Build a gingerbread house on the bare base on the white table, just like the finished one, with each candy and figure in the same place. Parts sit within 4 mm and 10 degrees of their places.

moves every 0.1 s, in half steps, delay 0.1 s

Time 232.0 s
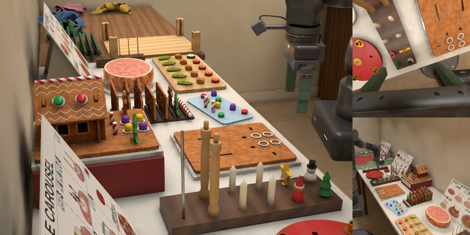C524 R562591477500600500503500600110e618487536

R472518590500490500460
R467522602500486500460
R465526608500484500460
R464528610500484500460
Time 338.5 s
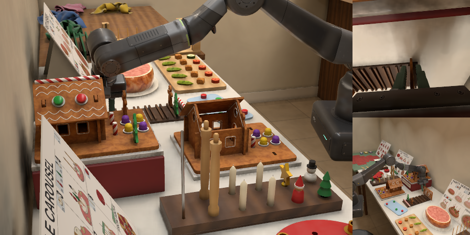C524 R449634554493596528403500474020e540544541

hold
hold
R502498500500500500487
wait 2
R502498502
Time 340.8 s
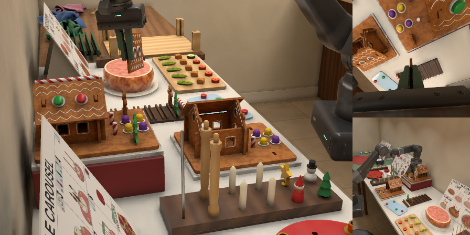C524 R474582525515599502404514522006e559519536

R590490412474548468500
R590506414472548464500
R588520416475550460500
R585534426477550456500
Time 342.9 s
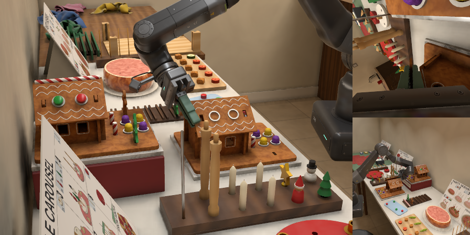C524 R512615499547561436485576563006e557519543

R501504508
R501506508
hold
hold
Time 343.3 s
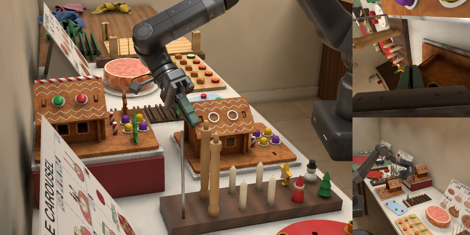C524 R511616501547561436485576563006e556519543

R502498502
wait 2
R500504506
R499510510
R499506508
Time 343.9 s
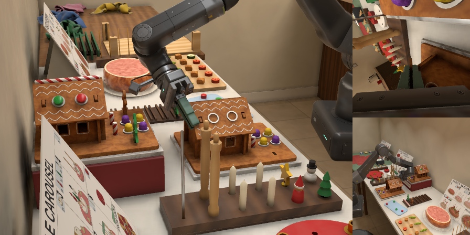C524 R511618502547561436485576563006e555520544

hold
hold
R502498502500500500508
hold
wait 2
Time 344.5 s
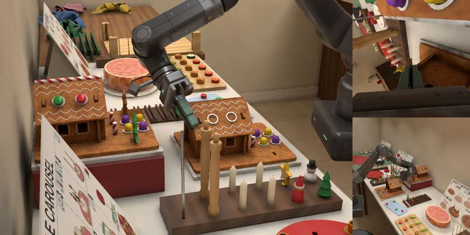C524 R511618502547561436485577563013e555520544

hold
hold
R491484517
R478466535
R471458542
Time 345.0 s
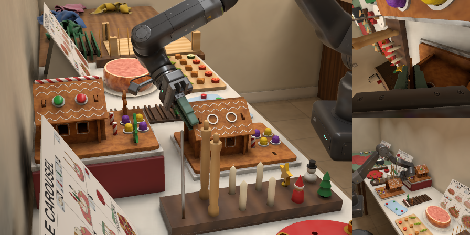C524 R509615505547561436485576563014e555520546

R469456544
R466452552500498502500
R464450564502494506506
R464452582503480514500
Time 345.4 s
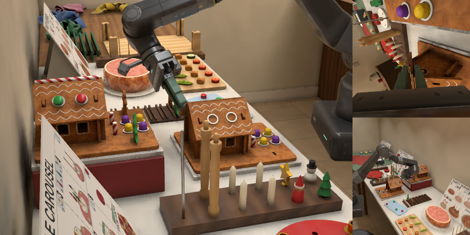C524 R502605516547562437483576563014e555519552

R469460598504468522500
R479476605506456530500
R489490603507446539500
R497504596509444541500
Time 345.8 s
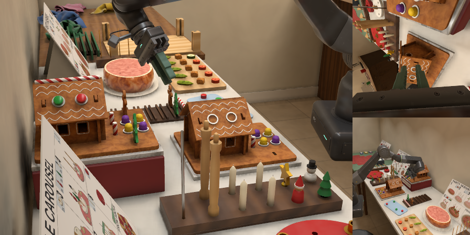C524 R496598535549572450458569559020e554520556

R504514586509442541500
R507520579509442543500
R509526575509442543500
R511532573511442543500
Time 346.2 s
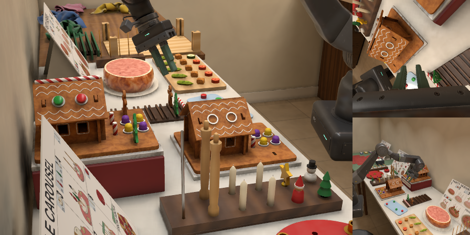C524 R496601554539588475419546535020e559514558

R511536567511442543500
R512542563509444541500
R512546557509446539500
R511546541508458531500
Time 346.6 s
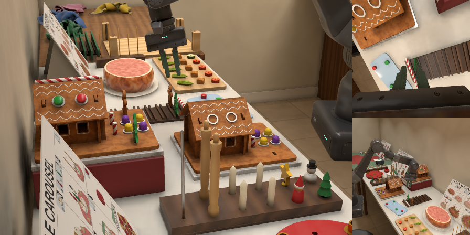C524 R498609569516598494401516498020e569506560

R508540525506472522500
R505524512503486512500
hold
hold
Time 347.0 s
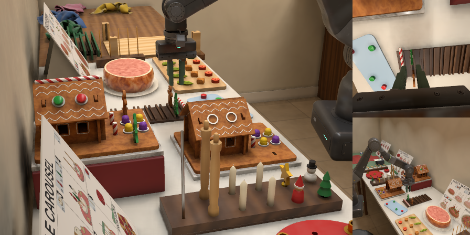C524 R500617576500600500403500476020e572503561

hold
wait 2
R502500498
hold
hold
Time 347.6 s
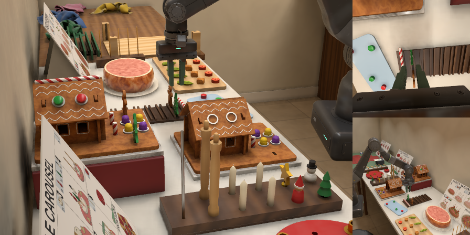C524 R500617576500600500403500476020e573503561

hold
R498520498500502500500
R496542498500504500500
R498550500
R502546500
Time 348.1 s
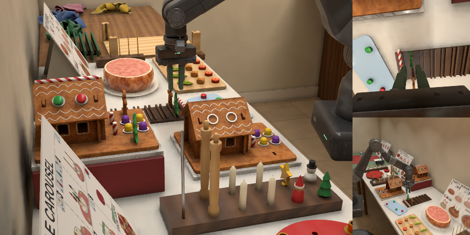C524 R499622575500600500403500477020e570505560

R502538500
R502528500
R502514500
hold
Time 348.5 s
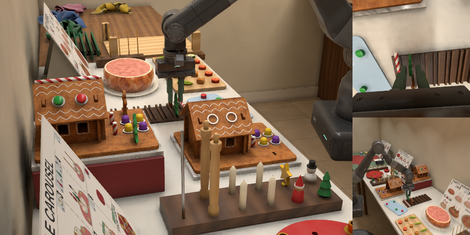C524 R499632575500600500403500477020e565509560

hold
R502498500500500500487
hold
hold
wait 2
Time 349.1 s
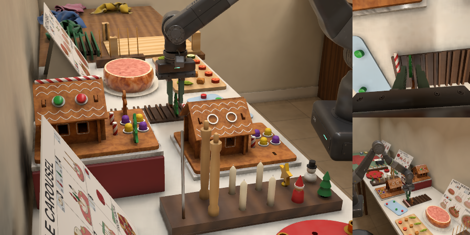C524 R499632575500600500403500477007e565509560

hold
hold
hold
R502486500
R502470498
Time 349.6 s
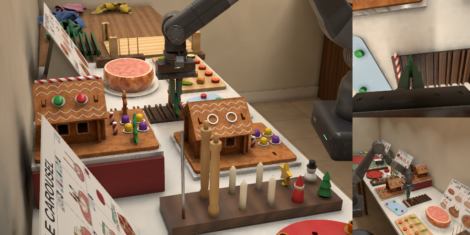C524 R499632575500600500403500477006e565509560

R509450493
R517434483
R534420466
R552414449
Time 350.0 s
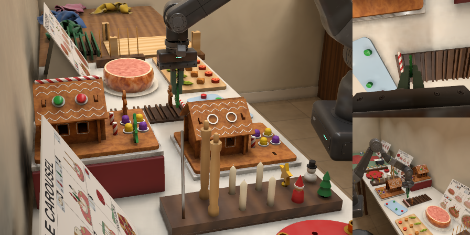C524 R501621574500600500403500477006e571504560

R564418436
R571430429
R575442425
R577450423498498500500
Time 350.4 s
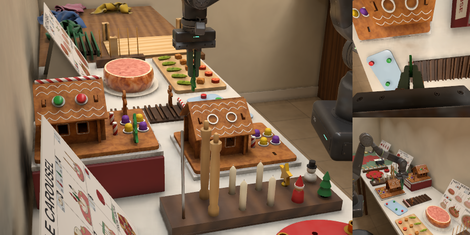C524 R516602558500600501403500477006e595491554

R580458419
R584466416
R586478414500498498500
R586490414
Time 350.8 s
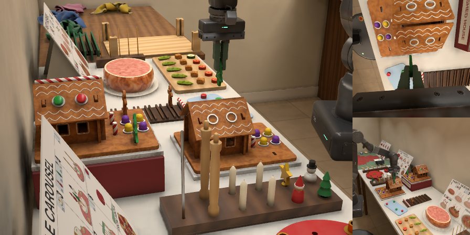C524 R533594539499600500403499476006e613486552

R584504416
R582520417498498498500
R576546421
R567568430
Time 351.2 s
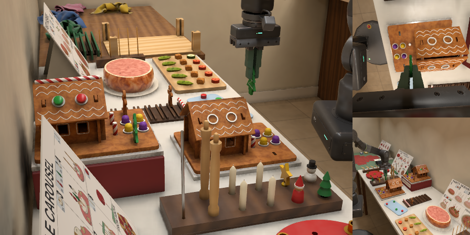C524 R551596520500600501403500475006e620484550

R552588447
R535600464
R519590481
R509566493
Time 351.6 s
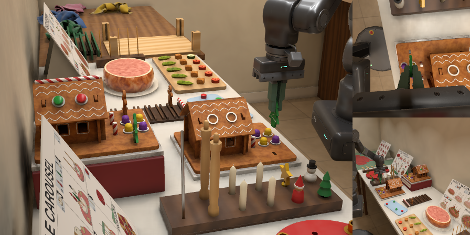C524 R561613510500600501403500475006e615487541

R502534498
hold
hold
hold
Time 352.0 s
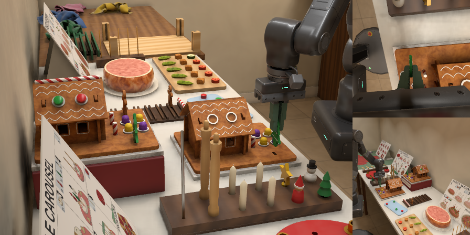C524 R561622509500600500403500475006e609489535

hold
hold
R500500504
hold
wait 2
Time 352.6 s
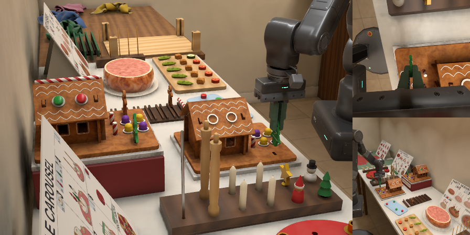C524 R561622509500600500403500475006e609489535

R502508502
R502518500498500502500
R502520500
R502516502
R500512502
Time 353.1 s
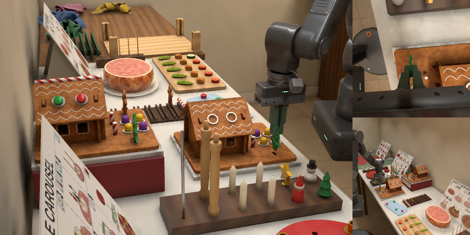C524 R562626509500600499403499475006e607491533

R500508502
R502508500
R502510500
hold
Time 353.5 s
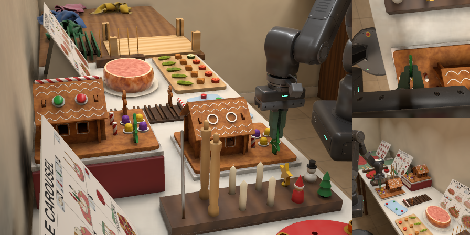C524 R562628509500600499403499475006e606491532

hold
hold
R500506502
R500510502
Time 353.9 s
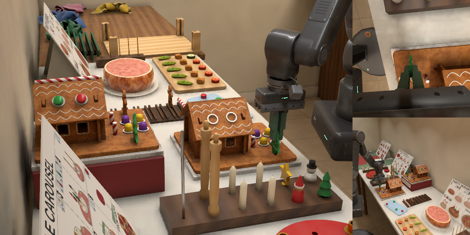C524 R562629509500600499403499475006e606492531

R500508502
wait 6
R500500502500500500514
hold
hold
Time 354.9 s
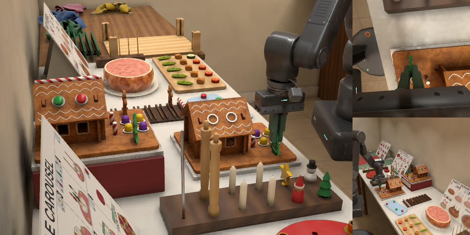C524 R562631509500600499403500475006e604492530

hold
hold
hold
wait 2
R502472502
